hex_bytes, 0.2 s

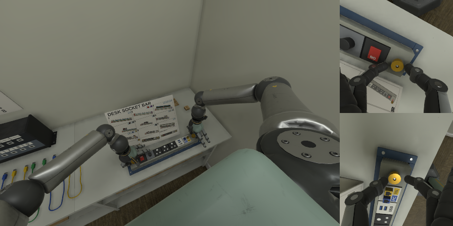R 163 770 453, 4 100 -4, 68 -6 -73, 30, tips 0 -25 145, 23 100 131, 0 23 146, -23 103 129. L -215 770 279, 4 100 3, -70 6 -71, 30, tips 0 25 145, 23 -102 129, 0 -23 147, -23 -100 131. Base. Head -30 50. Camera 840, 0 77 64, 100 0 0

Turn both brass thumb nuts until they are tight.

80680781D7F581E55FC3B8008008008008008008008008008008008007FD7FD80B8007B52B8C4B800800800800800800800800800800800800800800800800800
